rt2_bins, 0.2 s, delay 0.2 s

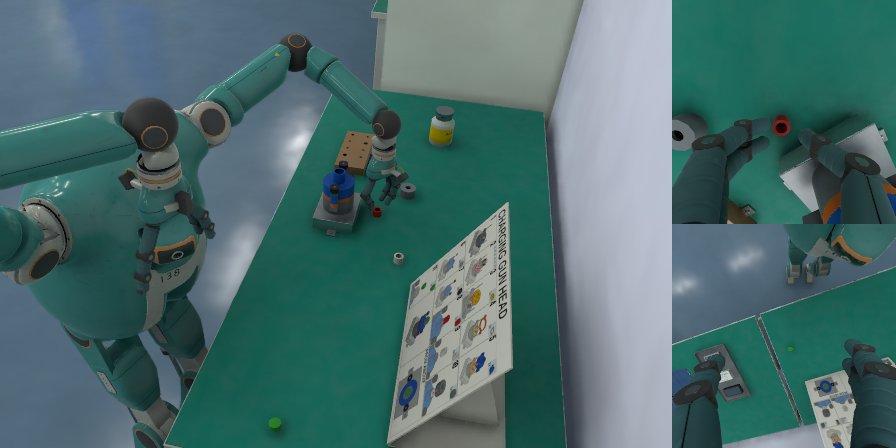R 322 -187 395, 0 0 -100, 0 100 0, 126, tips 0 -75 146, 12 74 147, -12 74 147. L 371 516 50, -1 -2 -100, -37 -93 2, 30, tips 0 25 145, 12 -23 146, -12 -23 146. Base. Camera 867 -711 1067, -35 69 -64, 88 47 3

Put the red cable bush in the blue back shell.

0 128 128 128 128 128 128 0 128 128 128 128 128 128 128 128 128 126 129 120 128 128 128 192 128 128 128 128 128 128 128 128 128 128 128 128
